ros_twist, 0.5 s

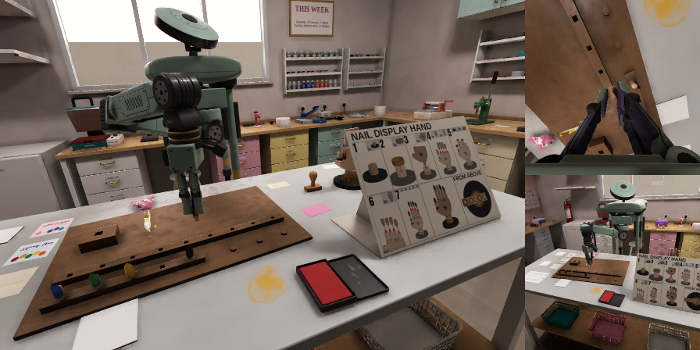R 746 -110 133, -2 -1 -100, 94 -33 -2, 15. Base. Camera 1282 -126 378, -89 31 -34, 34 94 -6

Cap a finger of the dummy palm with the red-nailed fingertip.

twist: {linear: {x: -0.118, y: 0.207, z: 0.053}, angular: {x: 0.00, y: 0.00, z: 0.03}}
gripper: {position: 0.000}
cmd_vel: {linear: {x: 0.000, y: 0.000}, angular: {z: 0.000}}
